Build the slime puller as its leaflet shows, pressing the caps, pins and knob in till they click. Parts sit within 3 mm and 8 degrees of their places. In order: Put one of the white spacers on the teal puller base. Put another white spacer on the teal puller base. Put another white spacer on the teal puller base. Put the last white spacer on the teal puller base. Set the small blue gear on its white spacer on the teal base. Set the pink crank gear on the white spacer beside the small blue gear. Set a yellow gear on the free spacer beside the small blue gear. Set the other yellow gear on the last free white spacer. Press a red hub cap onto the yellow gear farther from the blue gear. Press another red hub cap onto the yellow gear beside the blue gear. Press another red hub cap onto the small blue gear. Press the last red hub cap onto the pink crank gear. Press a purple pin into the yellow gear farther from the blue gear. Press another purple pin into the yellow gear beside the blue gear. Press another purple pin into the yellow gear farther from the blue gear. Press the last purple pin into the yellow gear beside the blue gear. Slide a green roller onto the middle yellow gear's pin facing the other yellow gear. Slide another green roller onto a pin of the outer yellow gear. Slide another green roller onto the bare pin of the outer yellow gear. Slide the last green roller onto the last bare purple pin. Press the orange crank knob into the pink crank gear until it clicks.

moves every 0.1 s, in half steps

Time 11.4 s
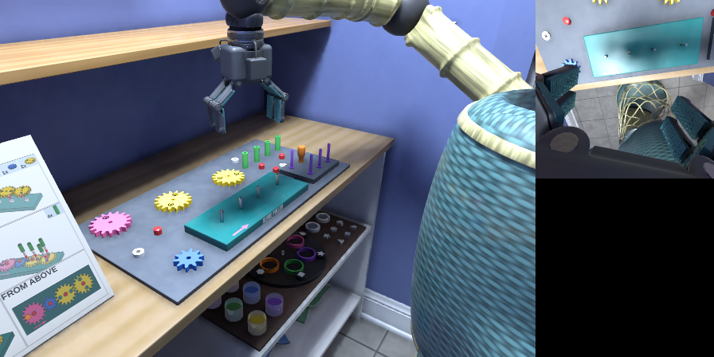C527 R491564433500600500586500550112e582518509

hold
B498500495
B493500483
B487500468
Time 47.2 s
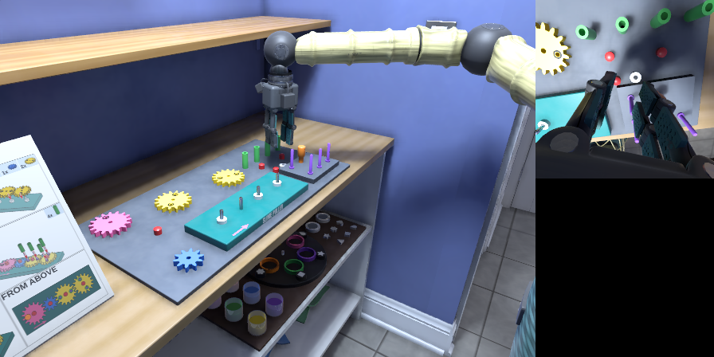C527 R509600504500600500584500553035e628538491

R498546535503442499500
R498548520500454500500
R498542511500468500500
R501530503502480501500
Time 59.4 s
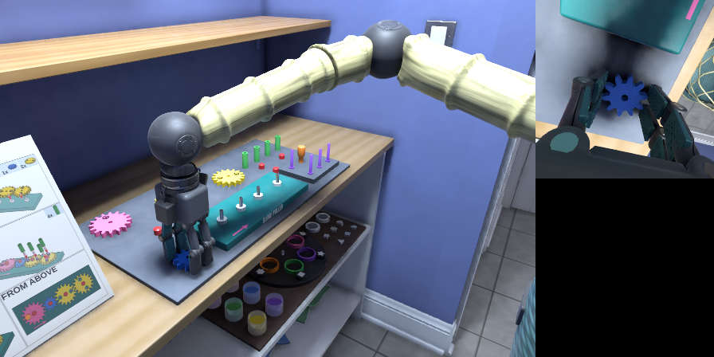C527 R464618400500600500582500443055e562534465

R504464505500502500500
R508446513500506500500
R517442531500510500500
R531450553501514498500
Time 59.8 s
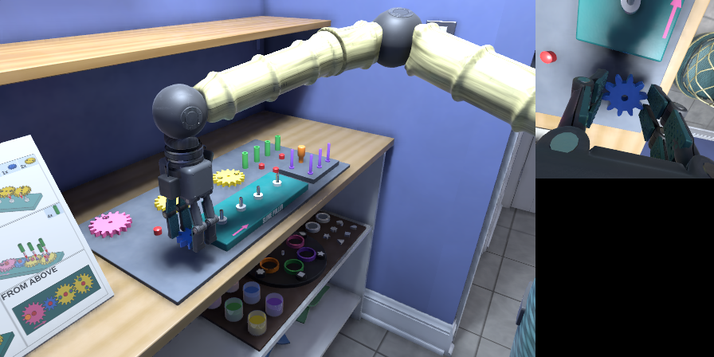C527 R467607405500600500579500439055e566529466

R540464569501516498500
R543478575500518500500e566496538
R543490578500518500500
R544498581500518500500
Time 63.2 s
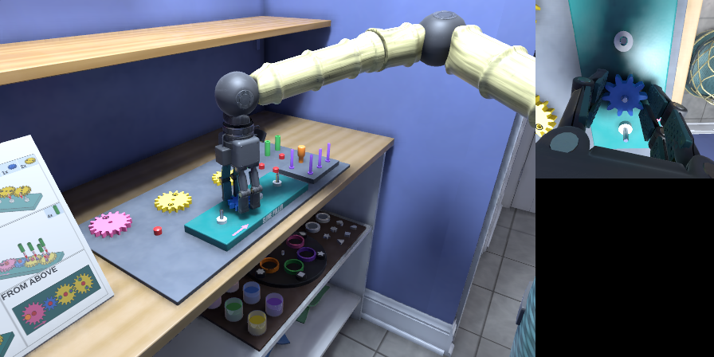C527 R486611441501600501561500420055e596531483

R498506499
hold
hold
hold
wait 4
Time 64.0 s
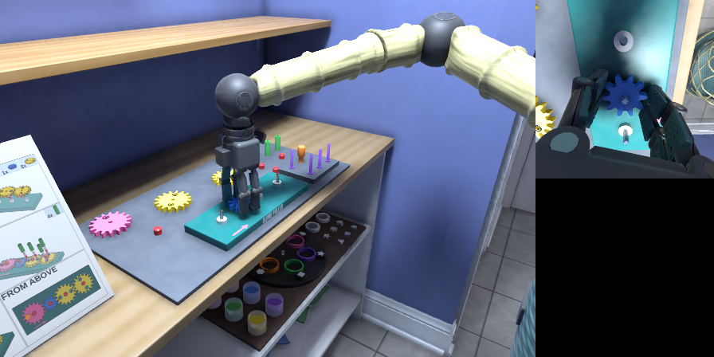C527 R486612441501600501561500420055e596531483

R498500499500500500540
R498500499500500500540
R500500500500500500540
R502500501500500500526
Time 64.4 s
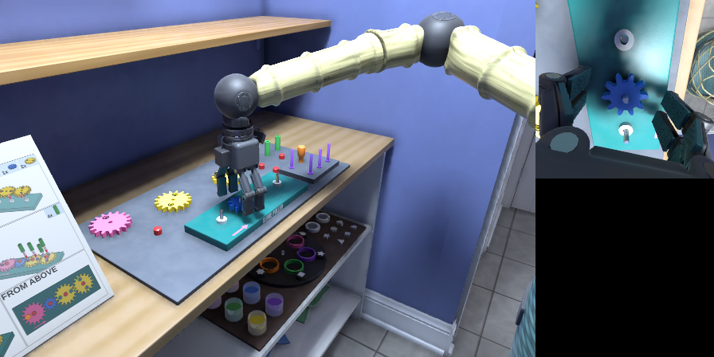C527 R486612441501600500561500420092e596531483

hold
hold
R499494497
R499478497
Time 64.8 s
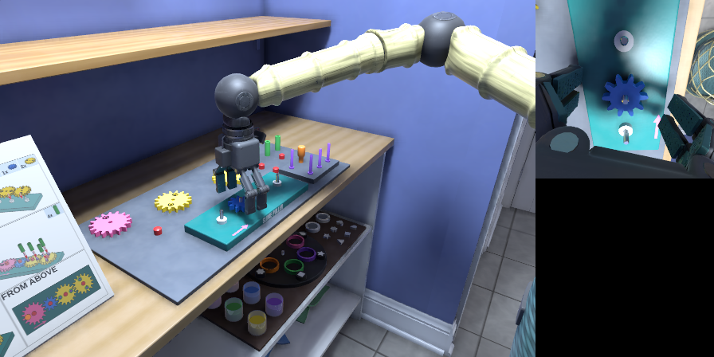C527 R486611441501600500561500420106e596531483

R485472497500502500500
R451484493500506500500
R419498488500514500500
R400502483500532500500
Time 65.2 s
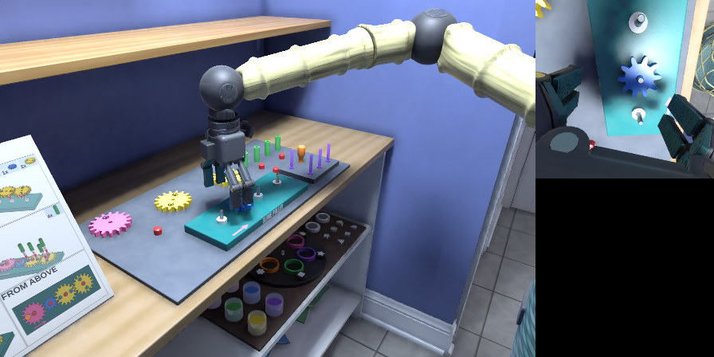C527 R479608440501600500558500418106e587530479

R393502482502548501500
R393506482502558501500
R390512483501566503500
R390516483501570503500
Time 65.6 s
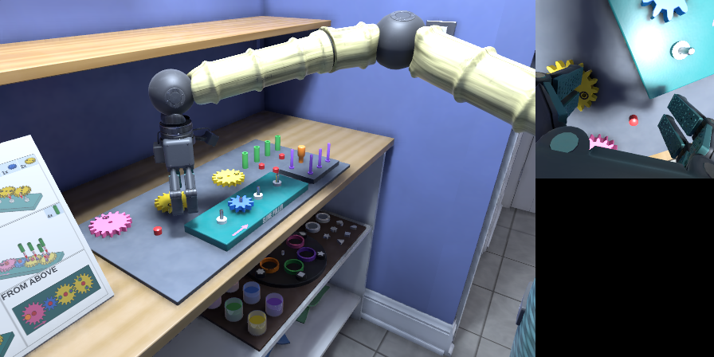C527 R453610436501600500517500401106e566530467

R392518484502568501500e409524435
R393520482502562501500
R396522482501554503500
R405520486502540504500
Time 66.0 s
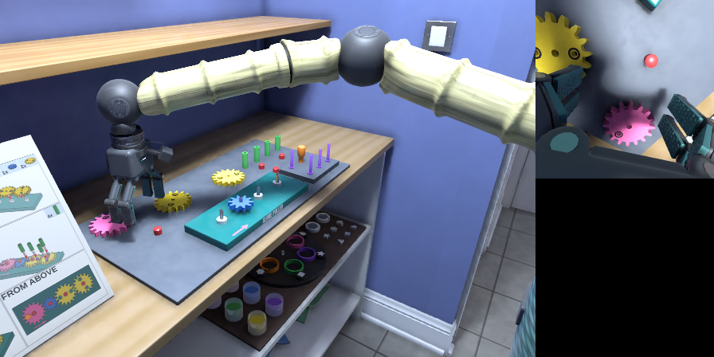C527 R430614432502600499470500404106e546537451

R422516490503524502500
R442512492502512501500
R463508494
R482502498
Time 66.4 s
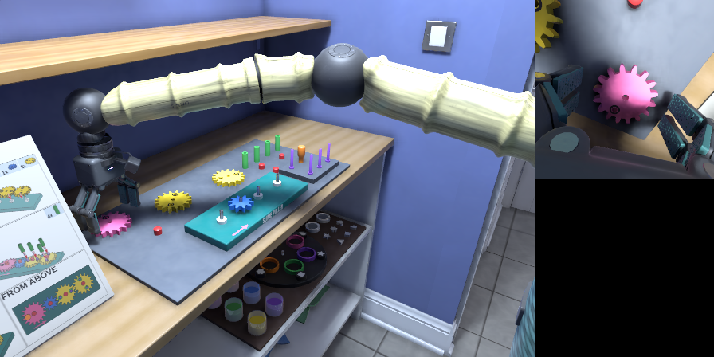C527 R417617430502600500459500409106e534542438

hold
hold
R500508500
R503516499502500501500
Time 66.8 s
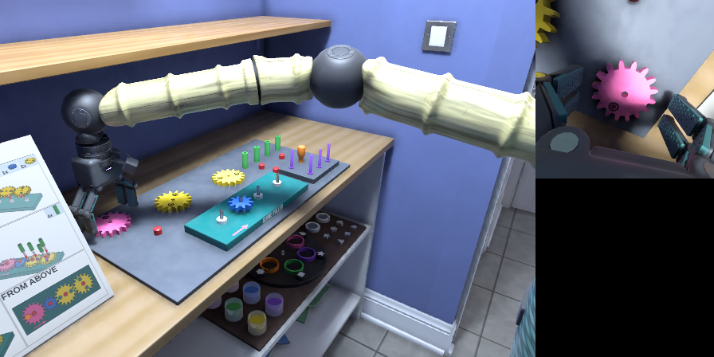C527 R416618430501600500460500409106e534543438

R503516499
R500510500
hold
hold
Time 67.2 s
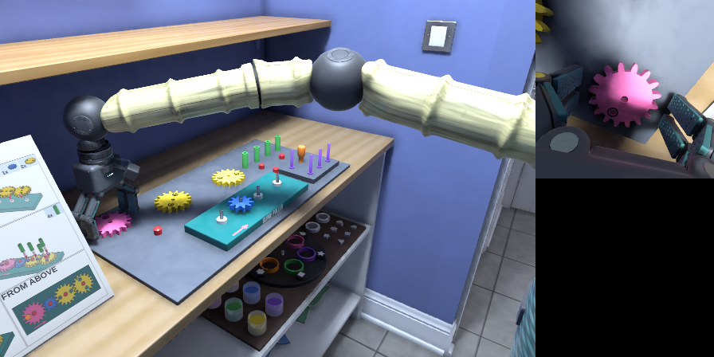C527 R416620430501600501460501409106e534544438

hold
hold
hold
R500500500500500500460
R500500500500500500460
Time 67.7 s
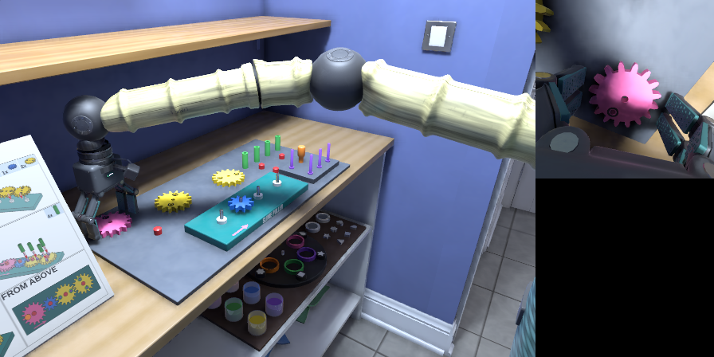C527 R416620430501600501460501409101e534544438

R500500500500500500460
R501500498500500500460
R500500500500500500490
R500500500500500500490
R500494500500500500490
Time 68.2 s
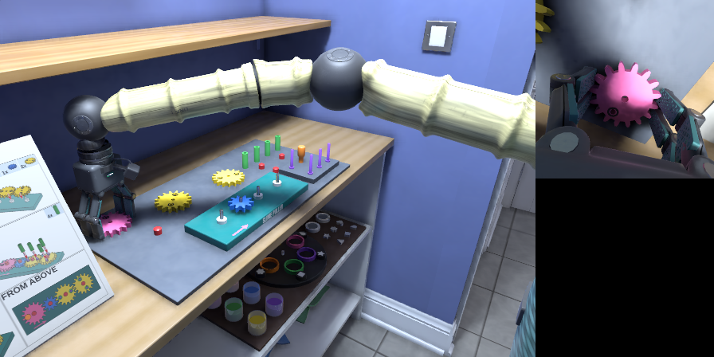C527 R416620430501600501460501409081e534544438

R501482498
R518474498500490500500
R548472497500472500500
R570474500500454500500
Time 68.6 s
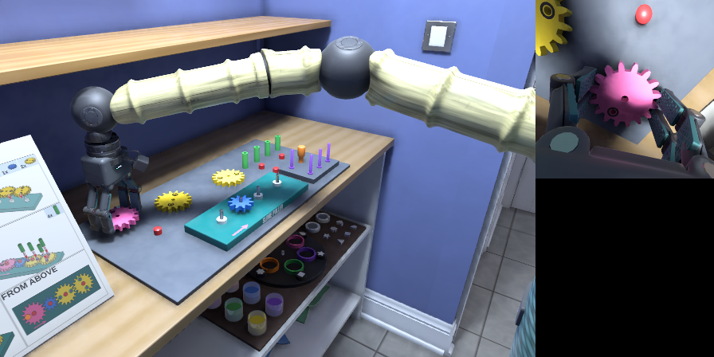C527 R423615430500600501473501404081e539539443

R579474498498442499500
R577480497497436498500
R571482495498434499500
R568484496499434497500
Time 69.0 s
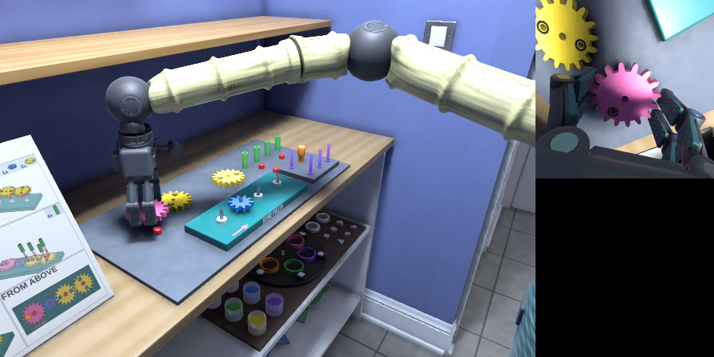C527 R439611429499600501521501402081e553534457

R564484495499436497500
R562484494498434499500
R564486495498434499500
R566486496499434497500
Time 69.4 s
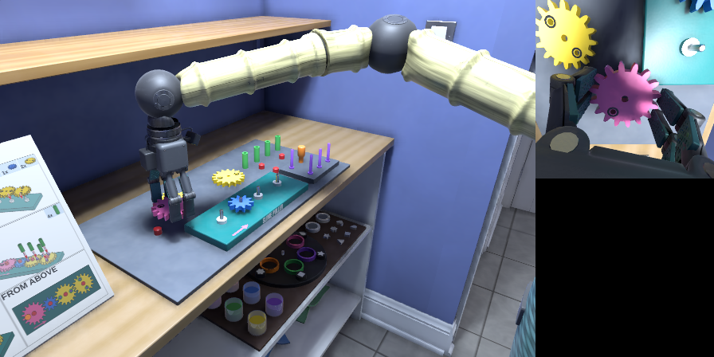C527 R451608428499600501561501421081e564532466

R568486496499436497500
R571488495499438497500
R573492497498440499500
R567496498498450499500
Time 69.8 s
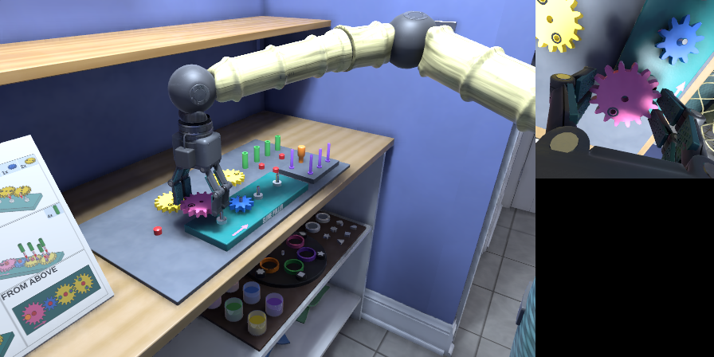C527 R469605428500600500592500462081e576530473

R557502498499462497500
R540504498499474497500
R526504498500484500500
R513502499
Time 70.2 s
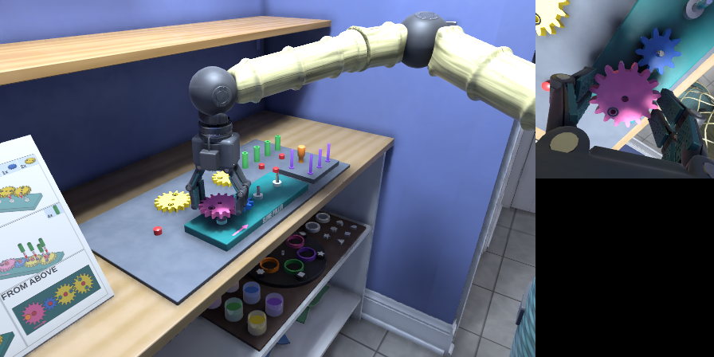C527 R477606427500600500598500478081e584531477

hold
hold
hold
R500500500
R500502500
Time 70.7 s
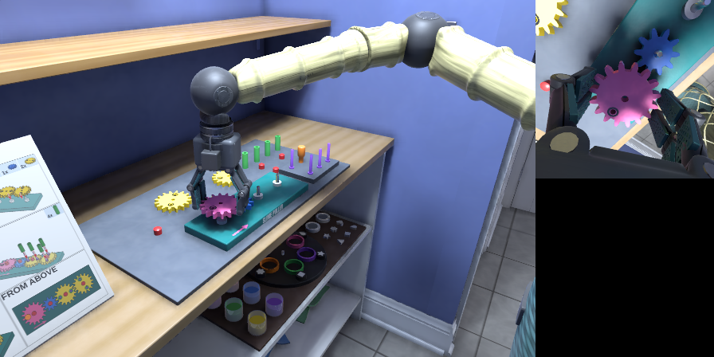C527 R477606428500600500598500478081e584531478

R500506500
R499508497
R499510497
R500510500
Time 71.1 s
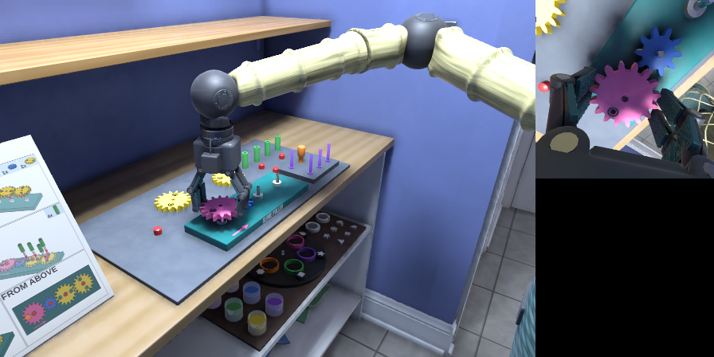C527 R477607428500600500598500478081e584532478

R500512500
R500512500
R500510500e501512503
R500510500
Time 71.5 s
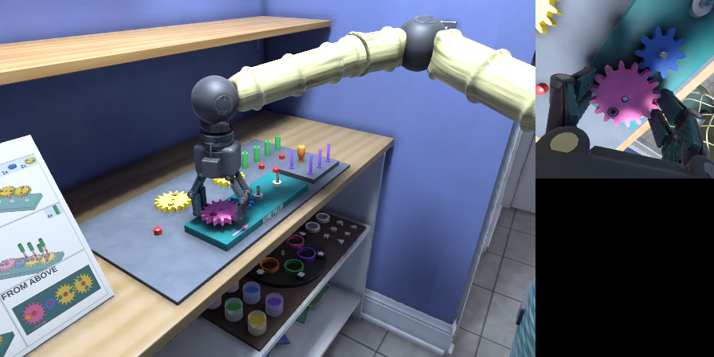C527 R477610428500600500598500478081e584533478

R500510500
R500508500
R498508499
R498506499
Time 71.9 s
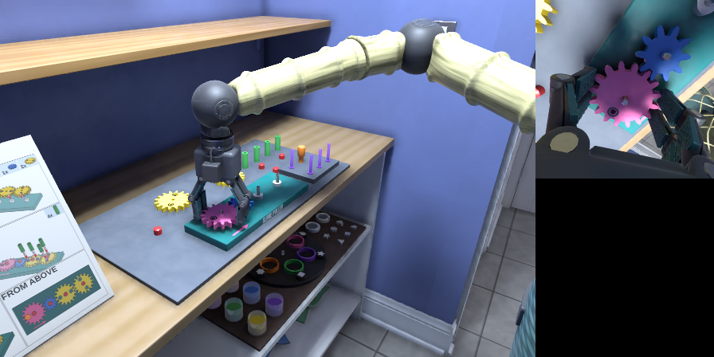C527 R477612428500600500598500478081e584535478

R500504500
hold
hold
R500500500500500500525
hold
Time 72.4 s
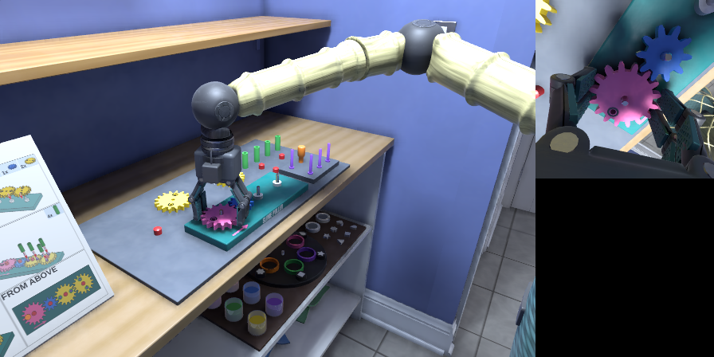C527 R477613428500600500598500478081e584535478

hold
R499496497
R499484497
R496474502
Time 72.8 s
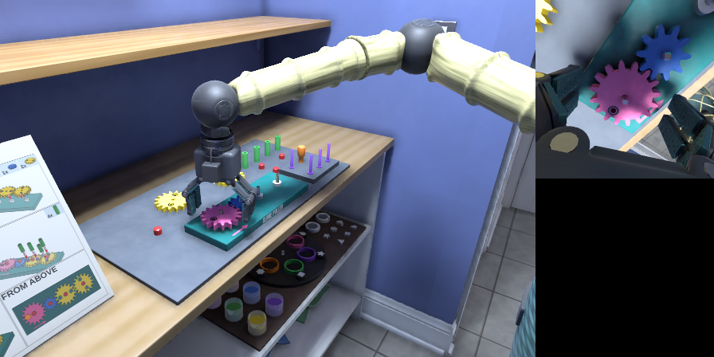C527 R477611427500600500598500478106e584534478

R475476522
R452486542499498497500
R434498557
R428506562500498500500
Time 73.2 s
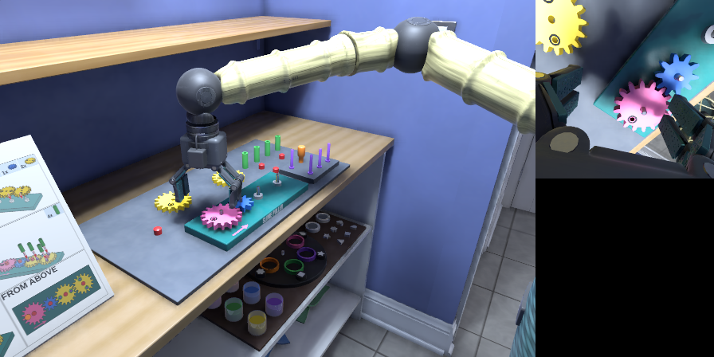C527 R468608436502600500598498479106e579534476

R427512564501496503500
R426520561
R433526556502498501500
R440522549
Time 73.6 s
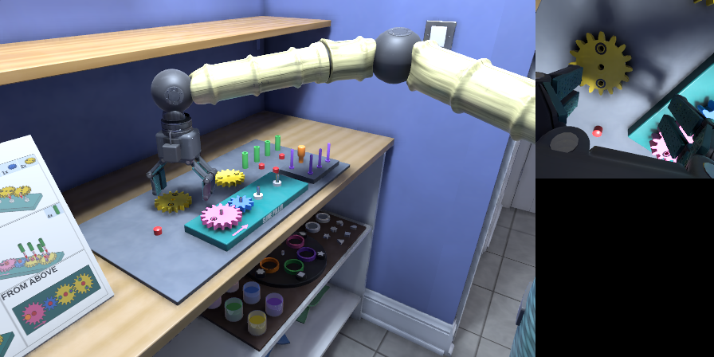C527 R452612449502600499598498481106e568539470

R456516535
R471512524
R485506511
R495502504
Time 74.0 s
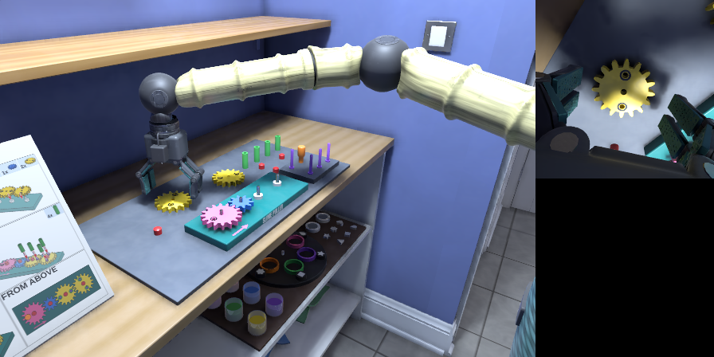C527 R445615455501600499598498481106e563542467

hold
hold
R498512499
R498524499
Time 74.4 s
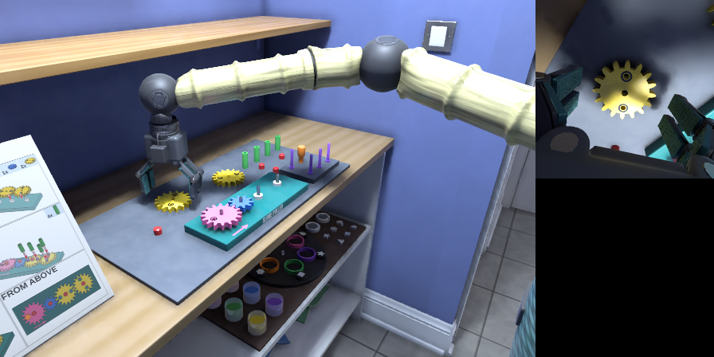C527 R445616455501600500598499481106e562542467

R501526498
R501518498
R500508500502500501500
hold
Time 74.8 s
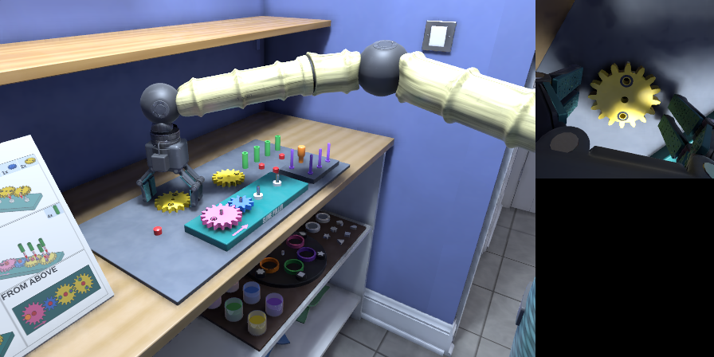C527 R445620455501600500598499481106e562544467

hold
hold
hold
R500498500500500500460
R500498500500500500460
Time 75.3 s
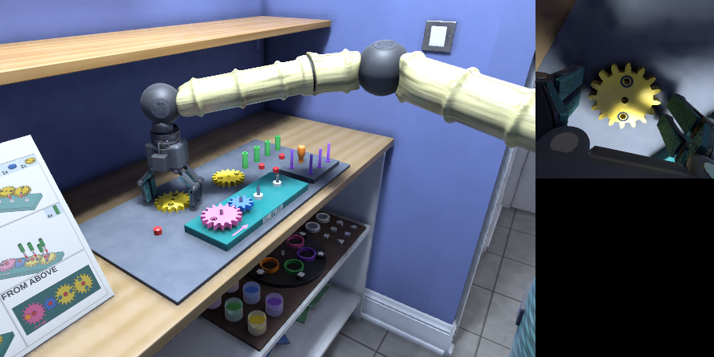C527 R445620455501600500598499481096e562544467

R500500500500500500460
R499500497500500500460e499510502
R499500497500500500490e499510502
R500500500500500500490e500500500
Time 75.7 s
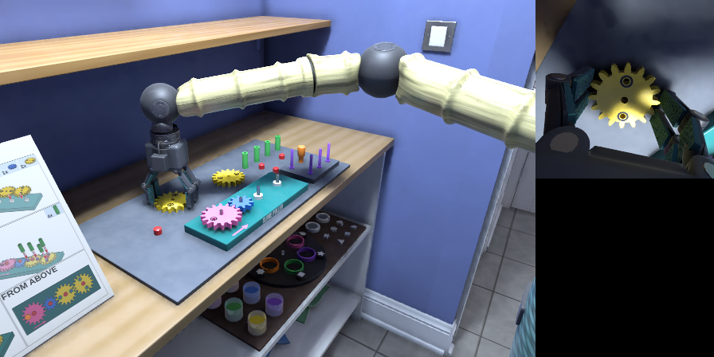C527 R445620455501600500598499481086e562545467

R500494500500500500490
R500482500
R516474499500510500500
R543472498500530500500
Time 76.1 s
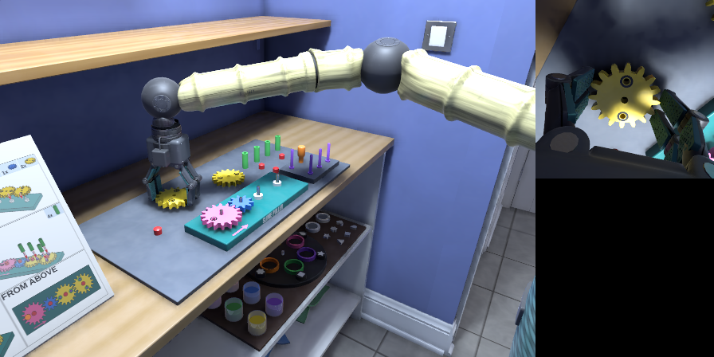C527 R446617455501600500598499478086e564543468

R562474499500550500500
R566474499498560499500
R570474500498560499500
R579472498498554499500
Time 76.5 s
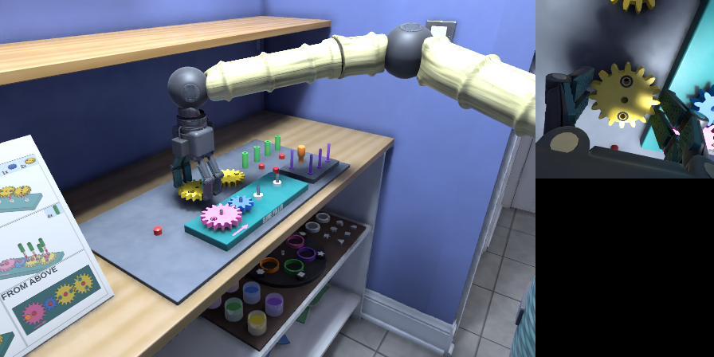C527 R462611455500600501578500437086e577536475

R588468500498538499500
R595470500e586482534
R595478500499504497500e587492533
R590492499e583494528
